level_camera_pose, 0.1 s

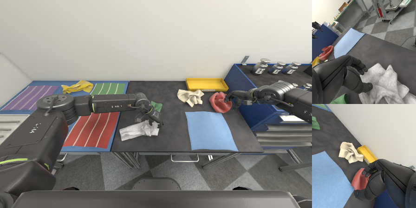R 407 443 366, 0 100 0, -18 0 98, 44, tips 13 11 104, 18 67 105, 3 68 105, -11 68 102, -23 70 92. L -6 558 300, -15 99 3, -98 -15 15, 30, tips 13 -18 105, 20 -61 106, 5 -61 106, -8 -34 55, -18 -33 50. Base. Head 0 50. Camera 1395, 0 77 64, 100 0 0
R602611342500600500482500598044t500500500i500500500m500500500r500500500l500500500 L498639325485599503402485515030t500500500i500500500m500500500r500500500l500500500 B500500500 E500500

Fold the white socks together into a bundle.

R602611342500600500482500598045r500501500 L502640325493600501401493514030i500499500 E501500
